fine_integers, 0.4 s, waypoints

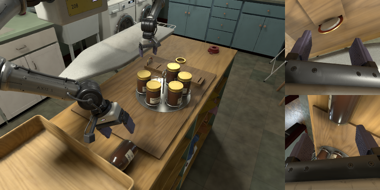R 518 -319 140, 39 24 -89, -82 -35 -45, 88. L 245 293 101, 0 0 -100, -58 -82 0, 79. Base. Camera 837 -653 658, -43 65 -62, 83 56 0
51758,-31856,13973,-22653,14668,-2757,8763,24527,29347,10144,-29946,9498,13,7884,0,0,0

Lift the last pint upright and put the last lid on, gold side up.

52227,-34302,12629,-21541,18338,-1067,8763,24539,29322,10149,-31415,48,9,7883,-1,-3,-1
